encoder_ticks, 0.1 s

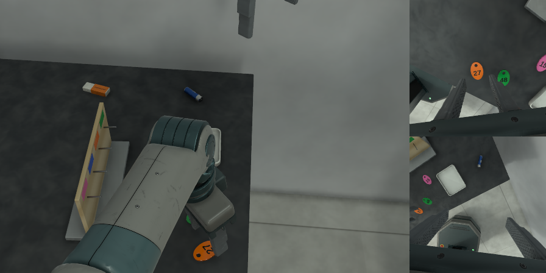R joints 107 25 -93 76 -76 98 -128, 691 -147 292, 0 0 -100, 0 -100 0, 128. L joints 89 39 -101 106 93 -71 -38, 576 150 52, -4 -17 -98, 97 -23 0, 52. Torso joints 688. Camera 308 477 752, 44 -52 -73, -76 -65 0
3269,2329,986,2913,1186,3158,589,128,3066,2493,900,3251,3102,1240,1615,52,688

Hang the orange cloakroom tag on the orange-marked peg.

3269,2329,986,2913,1186,3158,589,128,3054,2491,896,3247,3091,1249,1620,52,688
